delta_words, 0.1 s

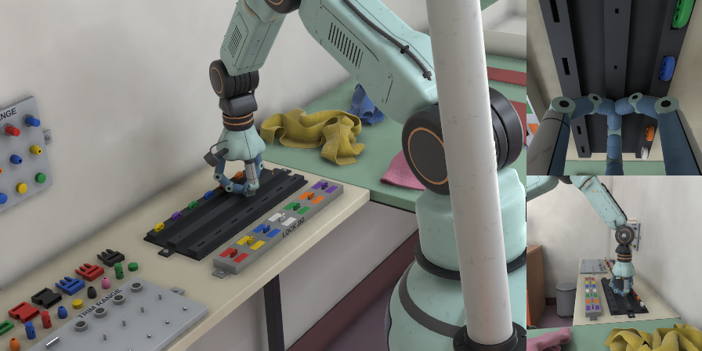R -97 839 1545, 0 100 0, -40 0 92, 0, tips 0 -6 133, 7 5 133, -5 3 132. Base. Camera 855, -3 46 89, 100 7 0

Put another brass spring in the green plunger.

R right 0t500506496i490493493m507496493
